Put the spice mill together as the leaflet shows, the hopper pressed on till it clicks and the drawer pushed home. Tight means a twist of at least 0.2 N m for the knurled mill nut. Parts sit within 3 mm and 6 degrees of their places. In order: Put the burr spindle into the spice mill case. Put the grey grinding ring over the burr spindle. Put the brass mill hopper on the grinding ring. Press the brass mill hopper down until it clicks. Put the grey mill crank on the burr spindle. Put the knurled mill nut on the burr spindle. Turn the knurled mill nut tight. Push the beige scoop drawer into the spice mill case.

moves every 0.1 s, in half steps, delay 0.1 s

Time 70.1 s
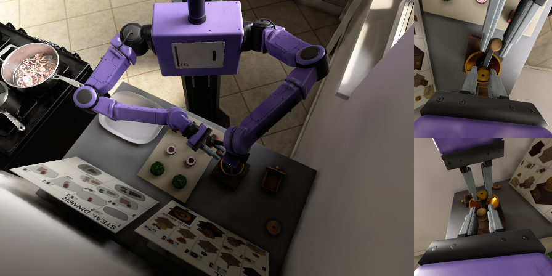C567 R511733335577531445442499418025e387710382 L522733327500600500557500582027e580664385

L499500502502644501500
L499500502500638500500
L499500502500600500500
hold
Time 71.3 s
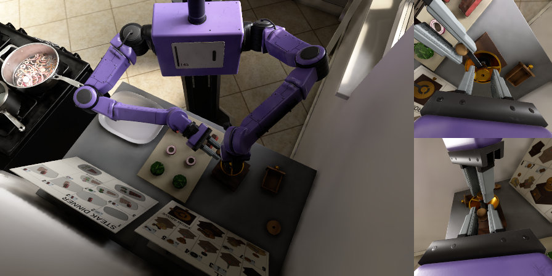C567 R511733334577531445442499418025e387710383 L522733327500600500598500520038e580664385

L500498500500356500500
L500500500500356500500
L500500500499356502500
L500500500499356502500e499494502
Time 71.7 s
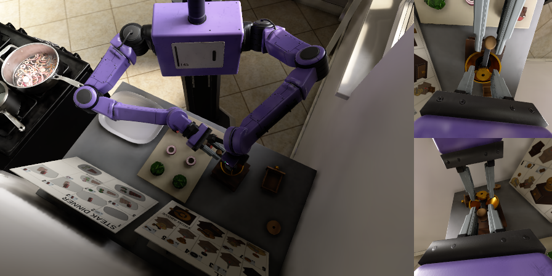C567 R511733334577531445442499418025e387710382 L522733327500600500553500585038e580664385

L500500500499356502500
L499500502500356500500
L499500502500356500500
L500500500500356500500
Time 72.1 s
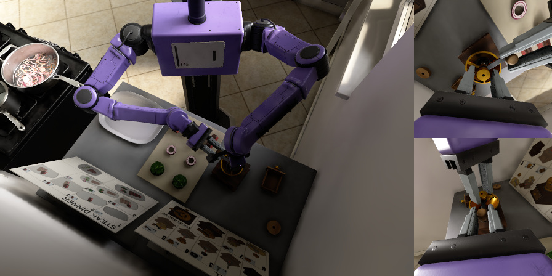C567 R511733335577531445442499418025e387710383 L522733327500600500474500596038e580664385

L500500500500356500500
L500500500500356500500
L500498500500356500500
L500498500500356500500
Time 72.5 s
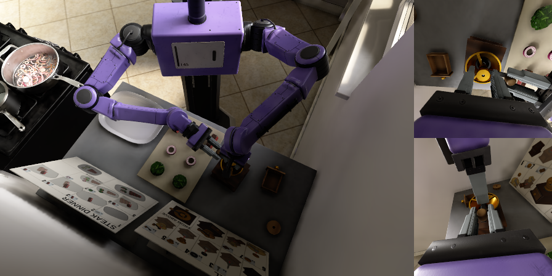C567 R511733335577531445442499418025e387710383 L522733327500600500411500546038e580664385

L500500500500356500500
L500500500500356500500
L500500500500356500500
L500500500500356500500
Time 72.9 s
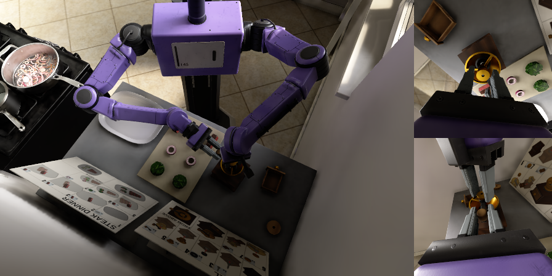C567 R511733335577531445442499418025e387710383 L522733327500600500406500467038e580664385

L500500500500356500500
L500500500500356500500
L499500502500356500500
L499500502500356500500
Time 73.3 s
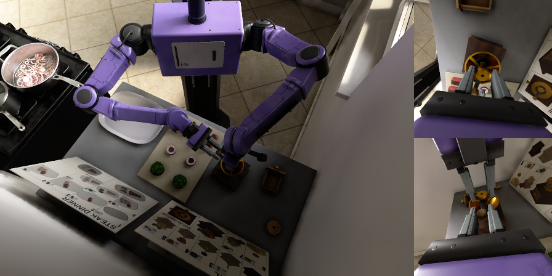C567 R511733334577531445442499418025e387710383 L522733327500600500460500408038e580664385

L499500502500356500500
L500500500502356501500
L500500500502356501500
L500500500500362500500
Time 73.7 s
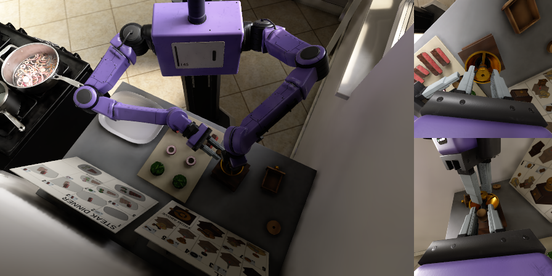C567 R511733335577531445442499418025e387710383 L522733327500600500540500408038e580664385

L500500500500402500500
L500500500500454500462
L500500500500526500500
L500500500500584500500
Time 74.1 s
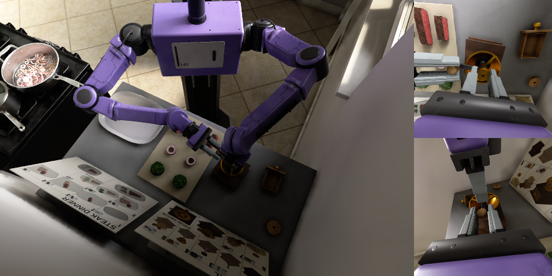C567 R511733335577531445442499418025e387710383 L522733327500600500580500440027e580664385

L500500500500624500500
L500500500500640500500
L500500500500644500500
L500500500500644500500
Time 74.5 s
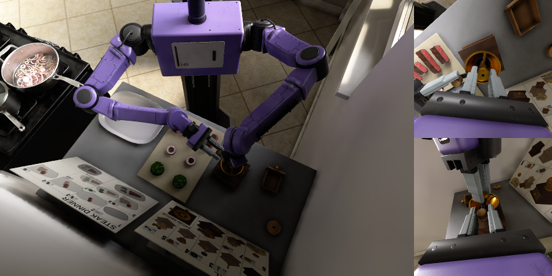C567 R511733335577531445442499418025e387710383 L522733327500600500526500403027e580664385

L500500500500644500500
L500500500500644500500
L502500501500644500500
L502500501500644500500
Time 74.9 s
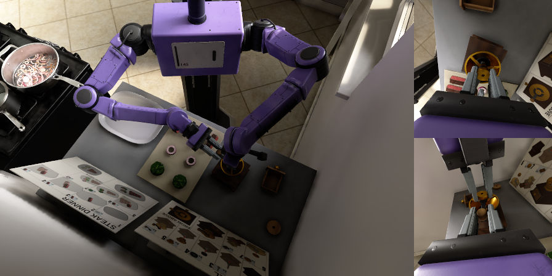C567 R511733335578531445442499418025e387710383 L522733327500600500447500415027e580664385

L500500500500644500500
L500500500500644500500
L500500500500644500500
L500500500500644500500
